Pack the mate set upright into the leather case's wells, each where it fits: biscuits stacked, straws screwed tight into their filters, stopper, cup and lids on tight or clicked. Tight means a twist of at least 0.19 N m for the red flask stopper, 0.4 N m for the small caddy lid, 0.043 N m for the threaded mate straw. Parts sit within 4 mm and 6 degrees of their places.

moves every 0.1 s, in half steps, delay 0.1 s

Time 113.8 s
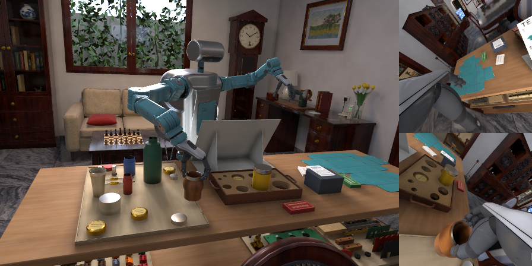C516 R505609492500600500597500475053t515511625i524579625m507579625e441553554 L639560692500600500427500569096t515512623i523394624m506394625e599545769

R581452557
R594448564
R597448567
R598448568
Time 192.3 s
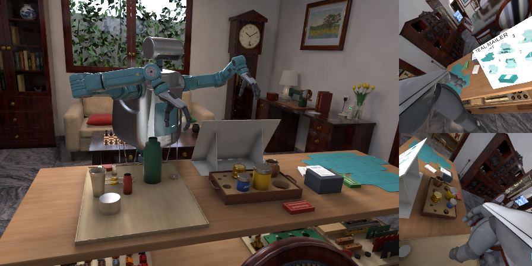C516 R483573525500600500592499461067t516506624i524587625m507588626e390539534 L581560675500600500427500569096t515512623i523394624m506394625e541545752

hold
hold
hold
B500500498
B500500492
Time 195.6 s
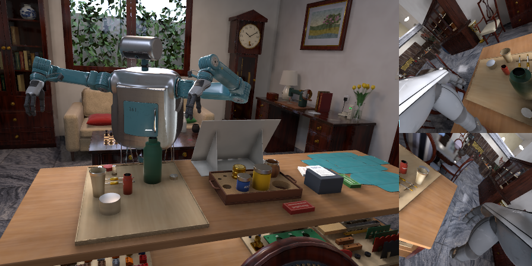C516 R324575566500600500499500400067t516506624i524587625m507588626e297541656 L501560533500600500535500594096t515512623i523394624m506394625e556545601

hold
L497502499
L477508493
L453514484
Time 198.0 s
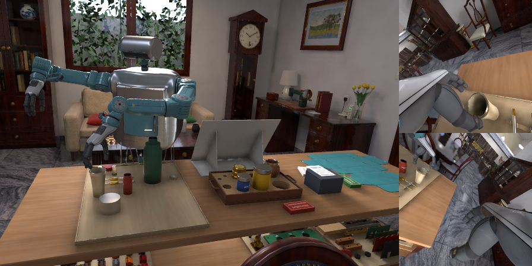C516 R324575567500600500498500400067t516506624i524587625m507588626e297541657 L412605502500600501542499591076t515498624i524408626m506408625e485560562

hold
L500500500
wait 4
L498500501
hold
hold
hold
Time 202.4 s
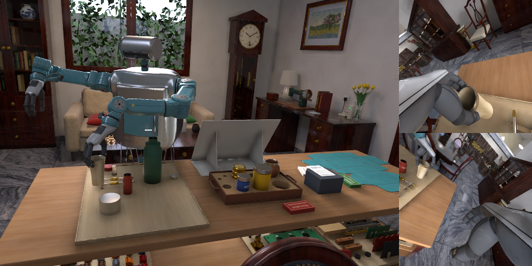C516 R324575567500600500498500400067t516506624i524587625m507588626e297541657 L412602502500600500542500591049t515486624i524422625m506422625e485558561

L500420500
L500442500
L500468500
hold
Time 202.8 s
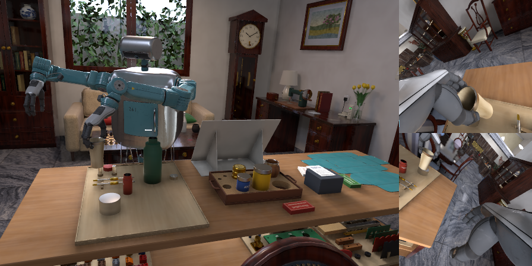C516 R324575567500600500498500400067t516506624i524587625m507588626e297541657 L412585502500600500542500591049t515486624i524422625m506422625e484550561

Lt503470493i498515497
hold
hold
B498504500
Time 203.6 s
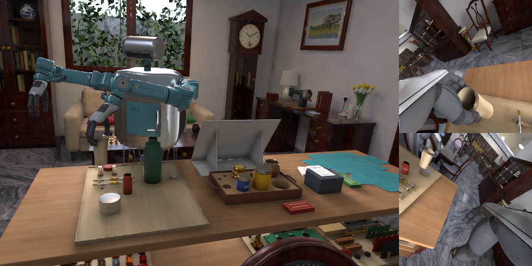C516 R329575568501600500499500400067t516506624i524587625m507588626e303541659 L418584503501600500542499591049t516486624i524422625m506422625e490550563

B477544503
B482536502
B489522501
B496508500
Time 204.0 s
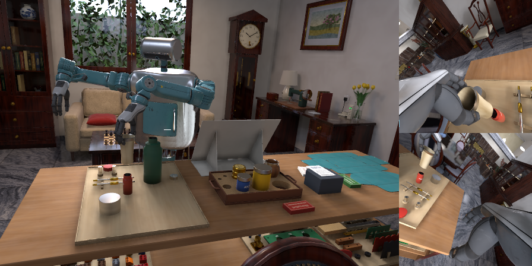C516 R352574573500600500499500400067t516506624i524587625m507588626e323541663 L441584509500600500541500591049t516486624i524422625m506422625e511550569

hold
hold
hold
hold
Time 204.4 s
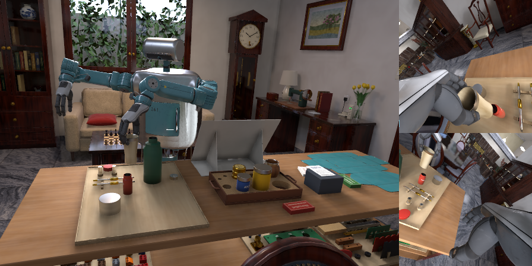C516 R353575574500600500499500400067t516506624i524587625m507588626e325541664 L442584509500600500541500591049t516486624i524422625m506422625e513550570

hold
hold
E504500
E524503
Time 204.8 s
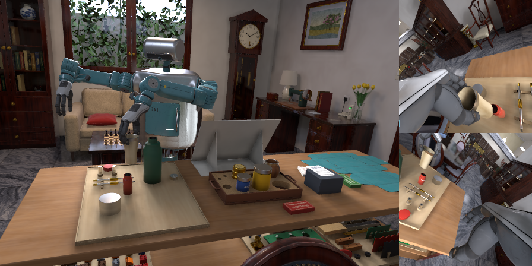C516 R353575574500600500499500400067t516506624i524587625m507588626e325541664 L442584509500600500541500591049t516486624i524422625m506422625e513550570

E555506
Lt501470493 E587510
E608512
E612513
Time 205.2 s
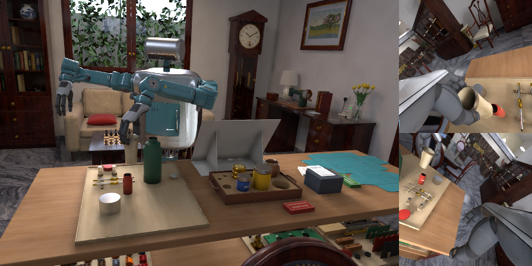C516 R353575574500600500499500400067t516506624i524587625m507588626e325541664 L442584510500600500541500591049t516486624i524422625m506422625e513550570

E596511
E563507
hold
hold
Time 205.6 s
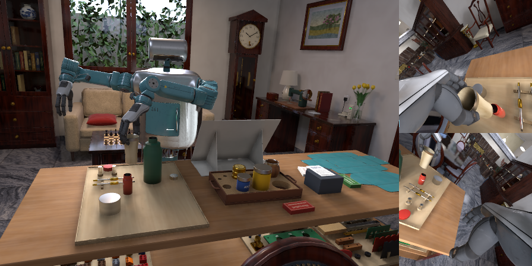C516 R353575574500600500499500400067t516506624i524587625m507588626e325541664 L442584510500600500541500591049t515486624i524422625m506422625e513550570

hold
hold
hold
hold
L525498508500504500500
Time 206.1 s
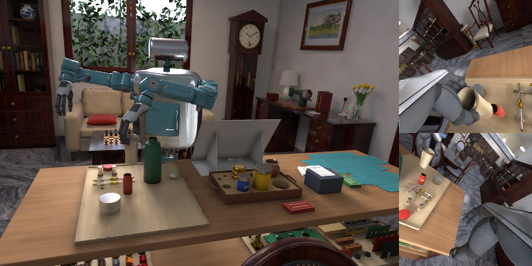C516 R353575574500600500499500400067t516506624i524587625m507588626e325541664 L442584510500600500541500591049t515486624i524422625m506422625e513550570

L551496517500510500500
L585494524500522500500
L606494531500534500500
L619494536502546500500
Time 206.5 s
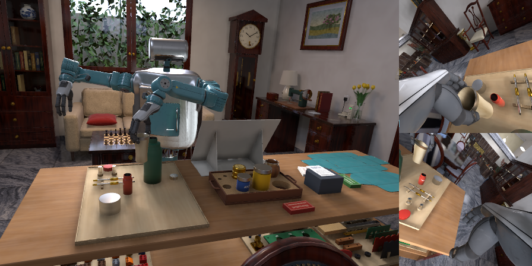C516 R353575574500600500500500400067t516506624i524587625m507588626e325541664 L455583513500600500551500586049t515486624i524422625m506422625e525551570

L622496539502552500500
L622496539502556499500e613508543
L623496537500556498500
L623498537502556500500
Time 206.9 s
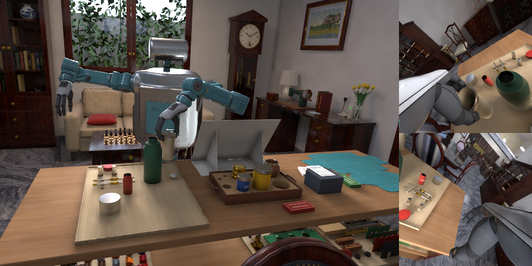C516 R353575574500600500500500400067t516506624i524587625m507588626e325541664 L480582521500600500578500562049t515486624i524422625m506422625e551555577

L625500538502556500500
L625502538502554500500
L625502538502554499500
L625504538502556499500
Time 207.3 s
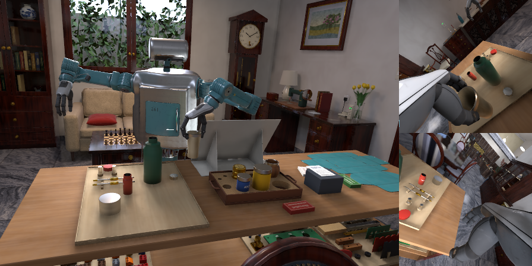C516 R353575574500600500500500400067t516506624i524587625m507588626e325541664 L505582529500600499596500528049t515486624i524422625m506422625e567557587

L623508537500556500500
L623510537500556500500
L623514537502554499500e523490524
L622518539502554499500
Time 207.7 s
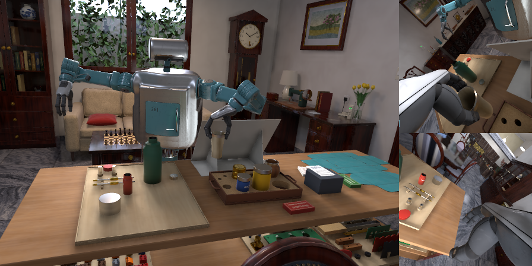C516 R353575574500600500499500400067t516506624i524587625m507588626e325541664 L530584537500600499599500489049t515486624i524422625m506422625e575557594

L619520536502554499500
L603522532502550499500
L586524526500542498500e503496503
L577526524500538498500e508476510
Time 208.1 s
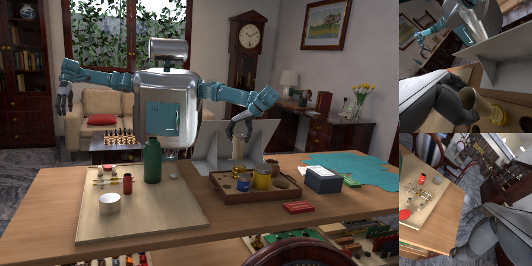C516 R353575574500600500499500400067t516506624i524587625m507588626e325541664 L553588545500600500589500455049t515486624i524422625m506422625e577556598

L577534524500536498500e509462506
L575542523500534500500e506468508
L561550520500526500500e503490503
L544554513500518498500e500506500
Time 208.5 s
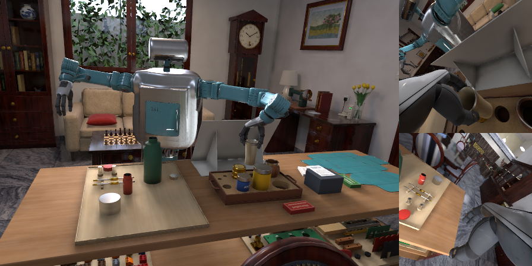C516 R353575574500600500499500400067t516506624i524587625m507588626e325541664 L568596549499600499575500434049t515486624i524422625m506422625e579550599

L525552508500510498500
L512542503
L504524501500502498500
L500508500
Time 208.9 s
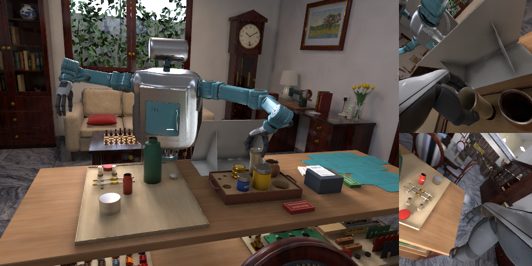C516 R353575574500600500499500400067t516506624i524587625m507588626e325541664 L573606551500600500571500430049t515486624i524422625m506422625e579552599

hold
hold
hold
L500512502
L500522502500500502500
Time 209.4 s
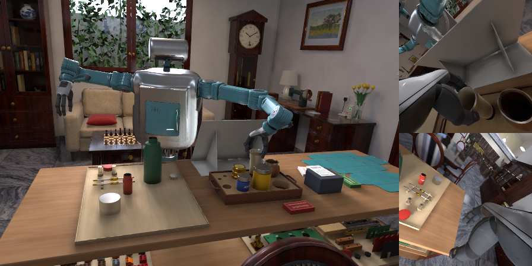C516 R353575574500600500499500400067t516506624i524587625m507588626e325541664 L573606551500600500571500429049t515486624i524422625m506422625e579553599

L500524502t502470493m500515497
L500520500
L500516500
L500512500
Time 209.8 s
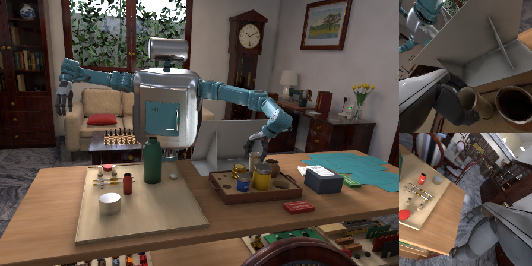C516 R353575574500600500499500400067t516506624i524587625m507588626e325541664 L573611551500600500571500429049t515486624i524422625m506422626e579554599

L500512500
hold
hold
hold
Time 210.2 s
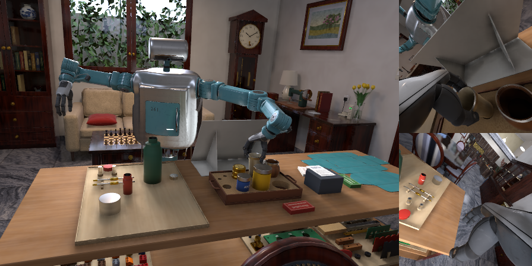C516 R353575574500600500499500400067t516506624i524587625m507588626e325541664 L572611551499600499571500429049t514487624i524423625m506423626e578555599

L503502503
L504496501
L502496499t504469493i498514498
hold
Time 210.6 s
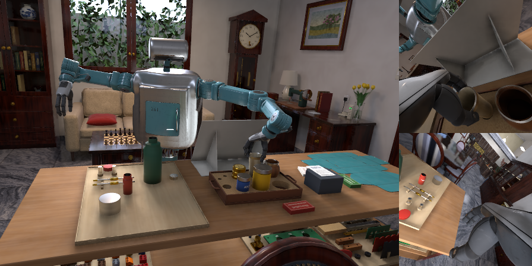C516 R353575574500600500500500400067t516506624i524587625m507588626e325541664 L573611551500600500571500429049t514487624i524422625m506422626e579554599

L499502498
L499506498
L500508500
L502510500
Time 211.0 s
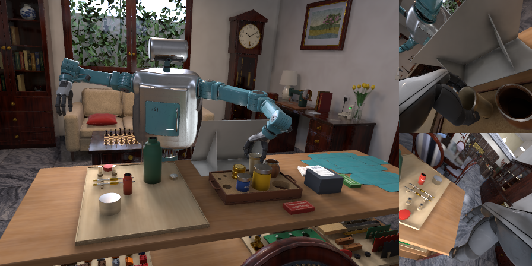C516 R353575574500600500499500400067t516506624i524587625m507588626e325541664 L573611551499600500571500429049t516486624i523422625m506422626e578555598

L502510500
hold
hold
L503502503
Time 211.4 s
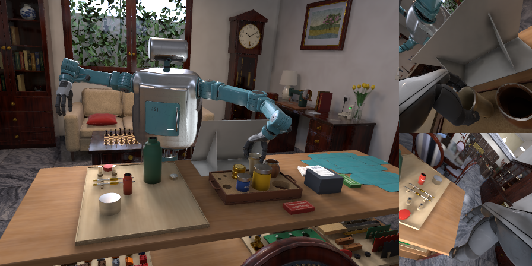C516 R353575574500600500499500400067t516506624i524587625m507588626e325541664 L572611550499600499571500429049t515486624i523422625m506422626e578555598

L503496503
L502496499
hold
L499502498
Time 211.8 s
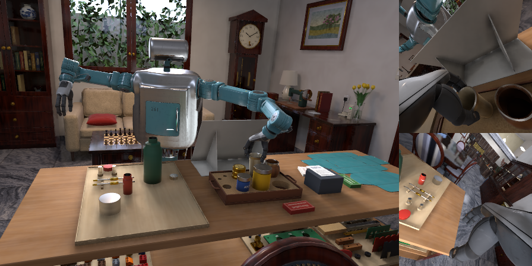C516 R353575574500600500500500400067t516506624i524587625m507588626e325541664 L573611551500600500571500429049t516486624i523422625m506422626e578555598

L500506500
L500508500
L500512500
hold
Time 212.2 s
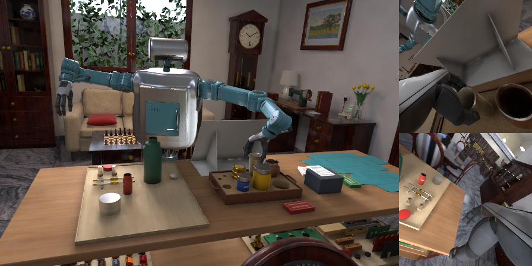C516 R353575574500600500499500400067t516506624i524587625m507588626e325541664 L573611550500600499571500429049t516486624i523422625m506422626e578555598

L502510499
hold
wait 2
L502496500t501471493
L502484500
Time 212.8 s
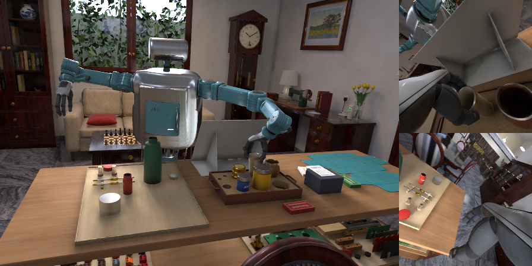C516 R353575574500600500499500400067t516506624i524587625m507588626e325541664 L572611550499600499571500429049t516486624i523421625m506422626e578555598

L500474502
L498472501
L500482502
hold
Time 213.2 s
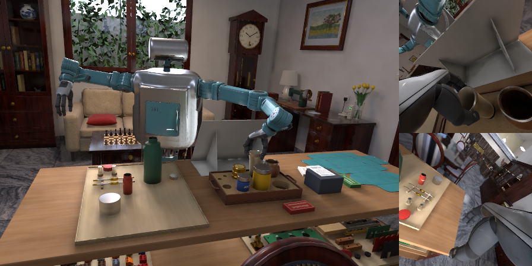C516 R353575574500600500499500400067t516506624i524587625m507588626e325541664 L572607551500600499571500429049t516486624i523422625m506422626e579554599

hold
hold
hold
L501512502501500504500
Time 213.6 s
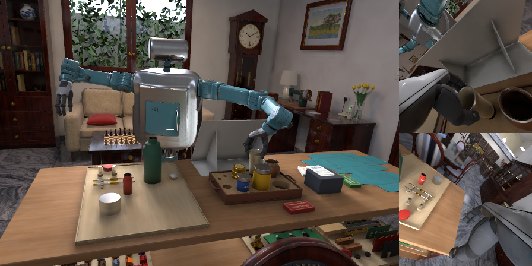C516 R353575574500600500499500400067t516506624i524587625m507588626e325541664 L573606551500600500571500429049t516486624i523422625m506422626e579553599

L503524505500500506500
L503526503499500506500
L502520500
L500516500
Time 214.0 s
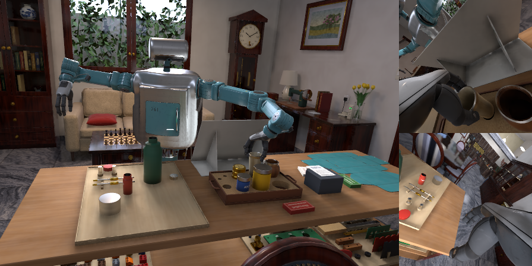C516 R353575574500600500499500400067t516506624i524587625m507588626e325541664 L573611551496600499571502429049t515486624i523422625m506422626e579555599

L498514500
hold
L500504500
hold
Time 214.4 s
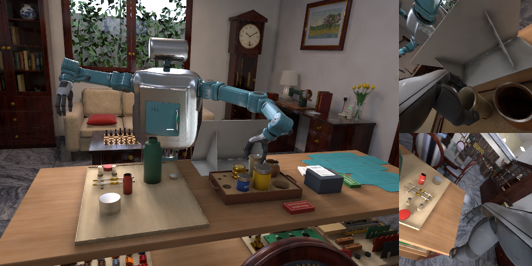C516 R353575574500600500499500400067t516506624i524587625m507588626e325541664 L573613551496600499571502429049t515486624i523422625m506422626e578556599

hold
hold
L500508500
L500518500
L500524500
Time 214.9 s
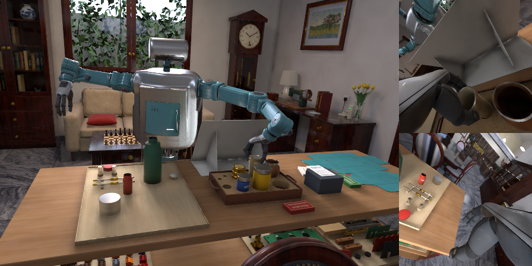C516 R353575574500600500499500400067t516506624i524587625m507588626e325541664 L573615551496600499571502429049t515486624i523422625m506422626e578557599

L500522500
hold
hold
hold
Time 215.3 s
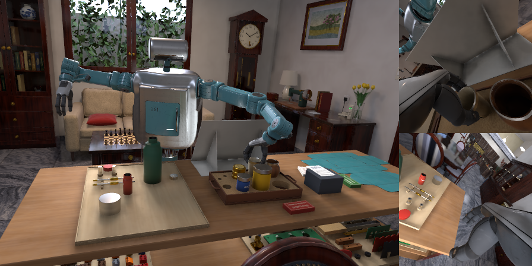C516 R353575574500600500499500400067t516506624i524587625m507588626e325541664 L573617551496600499571502429049t515486624i523422625m506422626e578558598

L500508500t500477496i499511498m500512497
Lt500492499i500504499m500504499
Lt500501500i500499500m500499500
L500506500t500501500i500498500
Lt500501500i500498500m500498500
Lt500502500i500498500m500497500
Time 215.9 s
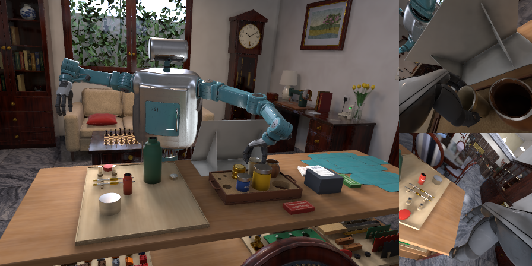C516 R353575574500600500499500400067t516506624i524587625m507588626e325541664 L573618551496600499571502429053t515488624i523420625m506421626e578558598

Lt500505500i500495500m500494500
Lt500508500i500491500m500491499
Lt500506500i500494500
Lt500503500i500497500
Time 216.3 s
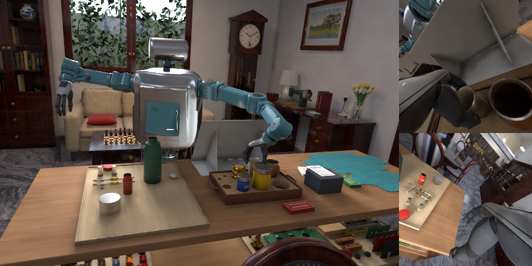C516 R353575574500600500499500400067t516506624i524587625m507588626e325541664 L573618551496600499571502429063t515493624i524415625m506415626e578558598

Lm500499500
Lt500499500
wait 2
L500474500e504484501
L496448499e507474506
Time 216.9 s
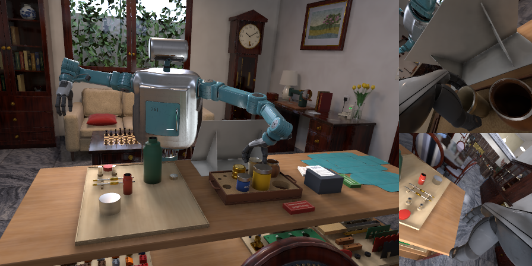C516 R353575574500600500499500400067t516506624i524587625m507588626e325541664 L573618551496600499571502429069t515495624i524412625m506411625e578558598

L476426498500496498500
L450420495500490498500t500502500i500498500m500498500
L420424492500482500500t500508500i500492500m500493500
L397434490502476500500t500513500i500487500m500487500
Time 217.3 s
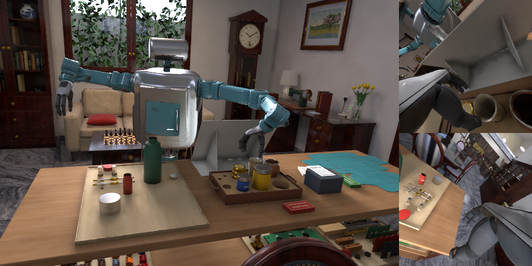C516 R353575574500600500499500400067t516506624i524587625m507588626e325541664 L566602550497600499574501433071t515496624i524410625m506410625e580552600

L385444489502472500500i500492501
L381450488500472500500i500494500e494484490
L379456488500472500500e490484489
L375460489502470500500e484486482
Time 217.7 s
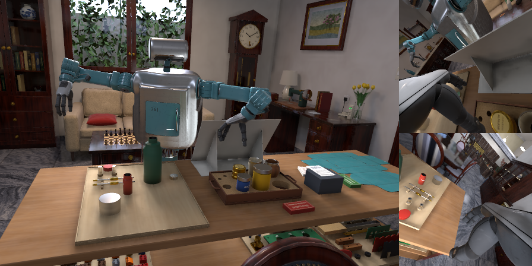C516 R353575574500600500499500400067t516506624i524587625m507588626e325541664 L542591548499600498585500448095t515508624i524398626m506398625e580549600

L373462488501470502500
L373466486500472502500
L373470486500472502500
L372472486502470500500e457482458
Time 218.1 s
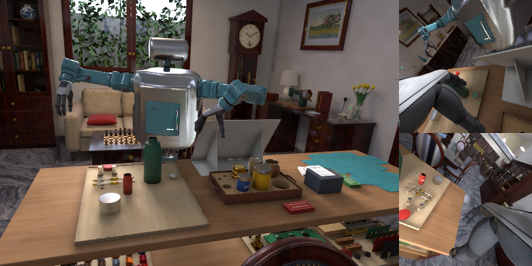C516 R353575574500600500499500400067t516506624i524587625m507588626e325541664 L517583546499600499594500467096t515508624i524397625m506398625e575547595

L372474486502470500500e451476457
L372478486500472500500
L373484488500472502500
L375488487500472502500
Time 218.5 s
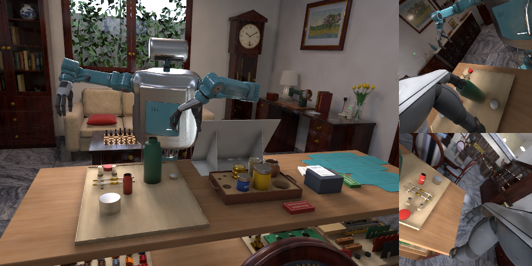C516 R353575574500600500499500400067t516506624i524587625m507588626e325541664 L490578543500600500599500487096t515508624i524397625m506398625e565543586

L386494487500474502500e435482463
L398500488500478500500e438478470
L412510490500482500500
L428520492498486501500
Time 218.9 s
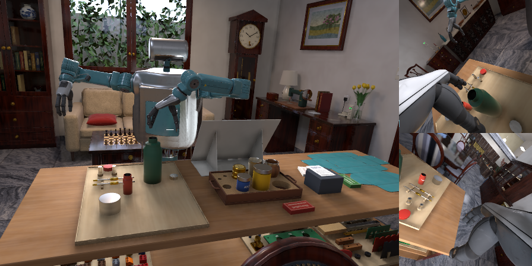C516 R353575574500600500499500400067t516506624i524587625m507588626e325541664 L468577541501600501600499504096t515508624i524397625m506398625e552539578

L450530494
L472536495
L488526497
hold
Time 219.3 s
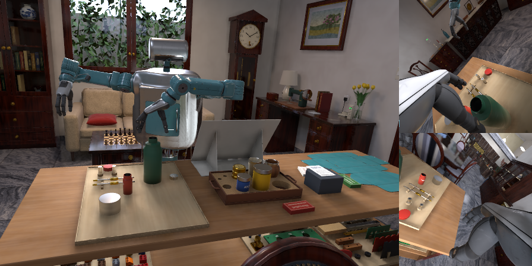C516 R353575574500600500499500400067t516506624i524587625m507588626e325541664 L459583540500600500600500508096t515508624i524397625m506398625e545540575

hold
L502500500500498500500
hold
L500500500500500500500
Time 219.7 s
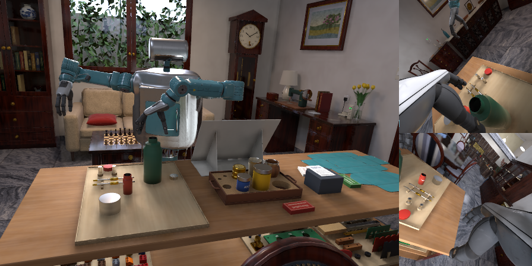C516 R353575574500600500499500400067t516506624i524587625m507588626e325541664 L459584540500600500600500509096t515508624i524397625m506398625e545541575

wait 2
L500520500
L500540500t500496500i500501500m500503500
L500554500t500495500i500503500m500505500
L500554500i500504500
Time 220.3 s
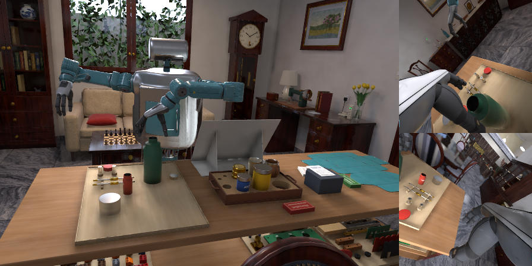C516 R353575574500600500499500400067t516506624i524587625m507588626e325541664 L459587540500600500600500509094t515507624i524398626m506398625e545543574

L500548500i501500500m500501500e504516501
L500540500i500502500m500501500
L500532500
L500526500
